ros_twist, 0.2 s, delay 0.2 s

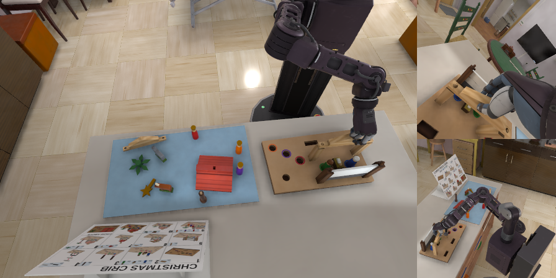R 478 125 906, 4 -3 -100, 91 41 2, 13, tips 13 26 104, 19 52 105, 4 51 105, -9 36 47, -17 32 45. Base. Camera 954 -194 1597, -44 -19 -87, -28 96 -7

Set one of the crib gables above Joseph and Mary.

twist: {linear: {x: 0.001, y: -0.002, z: -0.017}, angular: {x: 0.00, y: 0.00, z: 0.00}}
gripper: {position: 0.000}
thumb: {thumb_x: 0.000, thumb_y: 0.000, thumb_z: 0.000}
index: {index_x: 0.000, index_y: 0.000, index_z: 0.000}
middle: {middle_x: 0.000, middle_y: 0.000, middle_z: 0.000}
ring: {ring_x: 0.000, ring_y: 0.000, ring_z: 0.000}
little: {little_x: 0.000, little_y: 0.000, little_z: 0.000}
cmd_vel: {linear: {x: 0.000, y: 0.000}, angular: {z: 0.00}}
